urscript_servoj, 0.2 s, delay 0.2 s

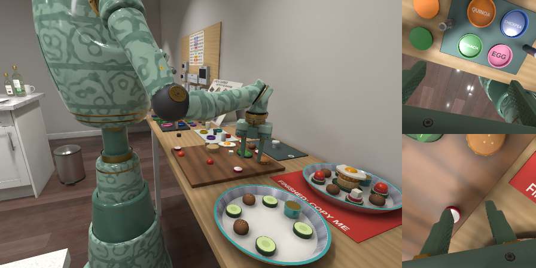R joints 14 33 -11 89 75 -118 6, 401 -378 71, -1 1 -100, 68 -74 -1, 44. L joints 31 76 -50 126 98 -98 76, 308 353 192, 0 0 -100, 0 -100 0, 110. Torso joints 526. Base. Camera -33 -863 357, 42 85 -32, 90 -44 2
servoj([0.2443, 0.5744, -0.1941, 1.5508, 1.3060, -2.0670, 0.1080]) # right
rq_move(154) # right
servoj([0.5407, 1.3302, -0.8760, 2.1967, 1.7154, -1.7078, 1.3329]) # left
rq_move(0) # left
set_torso([0.526])
set_base([0.000, 0.000, 0.0000])

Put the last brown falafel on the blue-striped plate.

servoj([0.5593, 0.3350, -0.3864, 1.2296, 1.1531, -2.0205, 0.0724]) # right
servoj([0.5406, 1.3319, -0.8753, 2.1978, 1.7168, -1.7064, 1.3320]) # left
set_base([0.000, 0.000, 0.0006])
